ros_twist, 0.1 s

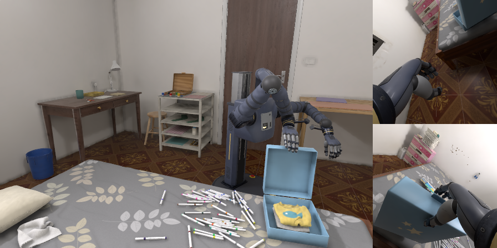R 395 -171 319, 21 -28 -94, 58 -74 35, 85, tips 15 -1 125, 21 97 126, 4 102 125, -13 97 122, -28 97 106. L 431 271 177, 6 -6 -100, -77 64 -9, 34, tips 15 -23 124, 21 -71 125, 4 -72 125, -13 -72 122, -28 -74 109. Base. Camera 932 -1333 791, -75 60 -28, 62 78 0

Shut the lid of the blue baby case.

right_twist: {linear: {x: 0.029, y: -0.034, z: 0.022}, angular: {x: 0.00, y: 0.00, z: 0.00}}
right_gripper: {position: 0.082}
right_thumb: {thumb_x: 0.000, thumb_y: 0.000, thumb_z: 0.000}
right_index: {index_x: 0.000, index_y: 0.000, index_z: 0.000}
right_middle: {middle_x: 0.000, middle_y: 0.000, middle_z: 0.000}
right_ring: {ring_x: 0.000, ring_y: 0.000, ring_z: 0.000}
right_little: {little_x: 0.000, little_y: 0.000, little_z: 0.000}
left_twist: {linear: {x: 0.000, y: 0.000, z: 0.000}, angular: {x: 0.00, y: 0.00, z: 0.00}}
left_gripper: {position: 0.033}
left_thumb: {thumb_x: 0.000, thumb_y: 0.000, thumb_z: 0.000}
left_index: {index_x: 0.000, index_y: 0.000, index_z: 0.000}
left_middle: {middle_x: 0.000, middle_y: 0.000, middle_z: 0.000}
left_ring: {ring_x: 0.000, ring_y: 0.000, ring_z: 0.000}
left_little: {little_x: 0.000, little_y: 0.000, little_z: 0.000}
cmd_vel: {linear: {x: 0.000, y: 0.000}, angular: {z: 0.00}}
